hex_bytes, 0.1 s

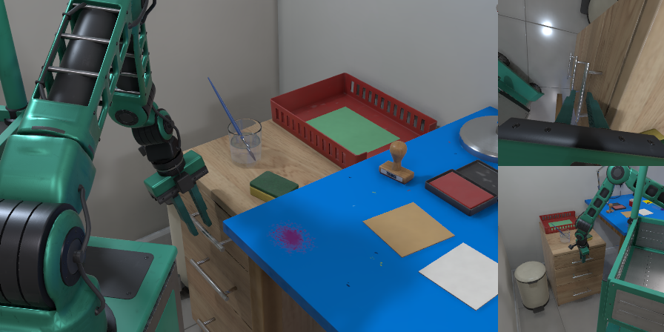R -155 970 1242, 27 96 2, 80 -24 56, 27. Camera 1013, -2 55 84, 100 4 0

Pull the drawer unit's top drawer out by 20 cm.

80180A84C800800800CA9
